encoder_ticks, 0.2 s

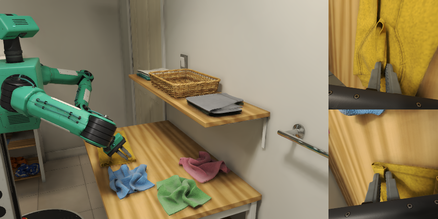R joints 73 46 -112 126 17 -77 13, 512 -185 26, 64 -4 -77, -77 4 -64, 11. L joints 75 38 -118 133 16 -83 19, 453 129 33, 63 -4 -77, -77 4 -63, 10. Torso joints 600. Base. Camera 257 -1474 679, 32 90 -30, 94 -34 -2
2875,2567,779,3484,2245,1173,2196,11,2899,2479,711,3557,2226,1103,2261,10,600,0,0,2048

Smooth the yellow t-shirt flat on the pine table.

2872,2570,778,3494,2236,1165,2200,20,2900,2481,713,3565,2229,1097,2261,20,600,0,0,2048
